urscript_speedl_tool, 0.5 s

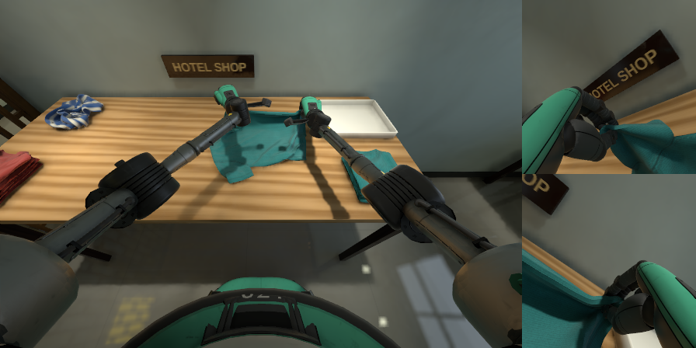R 180 454 678, 0 78 63, 0 -63 78, 0, tips 15 47 121, 20 59 126, 4 56 124, -13 52 122, -27 54 109. L -128 397 655, -25 78 57, 32 62 -71, 0, tips 16 -46 121, 23 -59 125, 4 -57 124, -13 -53 122, -27 -55 109. Base. Head 0 48. Camera 1323, 0 80 60, 100 0 0

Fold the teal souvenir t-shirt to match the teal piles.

speedl(in_tool([-0.003, -0.040, -0.010, 0.12, 0.00, -0.01]), a=5) # right
rq_move(255) # right
set_thumb([0.000, 0.000, 0.000]) # right
set_index([0.000, 0.000, 0.000]) # right
set_middle([0.000, 0.000, 0.000]) # right
set_ring([0.000, 0.000, 0.000]) # right
set_little([0.000, 0.000, 0.000]) # right
speedl(in_tool([-0.033, 0.081, -0.022, -0.13, -0.07, -0.09]), a=5) # left
rq_move(255) # left
set_thumb([0.000, 0.000, 0.000]) # left
set_index([0.000, 0.000, 0.000]) # left
set_middle([0.000, 0.000, 0.000]) # left
set_ring([0.000, 0.000, 0.000]) # left
set_little([0.000, 0.000, 0.000]) # left
set_base([0.000, 0.000, 0.000])
set_head([0.00, 0.00])
